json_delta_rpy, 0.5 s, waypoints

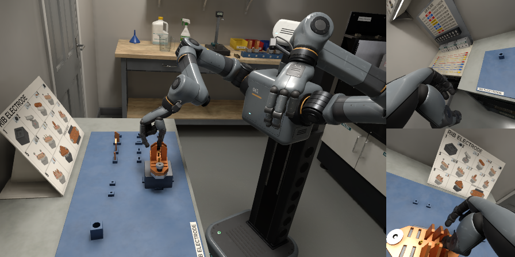R 630 -8 145, 2 15 -99, 75 -65 -8, 10, tips 16 27 123, 25 63 125, 6 44 64, -13 42 57. L 474 355 375, -1 0 -100, -88 -47 1, 35, tips 17 -21 124, 26 -72 125, 6 -72 124, -13 -40 67. Base. Camera 991 779 650, -49 -74 -45, -85 51 9

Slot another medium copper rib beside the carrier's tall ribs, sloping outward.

{"right": {"position": {"x": 10.1, "y": -57.3, "z": 29.0}, "grip": 0.12, "thumb": {"thumb_x": 0.1, "thumb_y": -0.3, "thumb_z": 0.0}, "index": {"index_x": 0.1, "index_y": 2.4, "index_z": 0.0}, "middle": {"middle_x": 0.0, "middle_y": -0.2, "middle_z": 6.4}, "ring": {"ring_x": 0.0, "ring_y": -2.1, "ring_z": 6.3}}, "left": {"position": {"x": 0.6, "y": -0.1, "z": 0.4}, "thumb": {"thumb_x": -0.4, "thumb_y": 0.2, "thumb_z": 0.0}, "index": {"index_x": 0.4, "index_y": 0.0, "index_z": 0.0}, "middle": {"middle_x": 0.0, "middle_y": -0.3, "middle_z": 0.0}, "ring": {"ring_x": -0.2, "ring_y": 0.0, "ring_z": 0.1}}, "base": {"forward": 0.3, "left": 0.0, "turn_left": -0.1}}
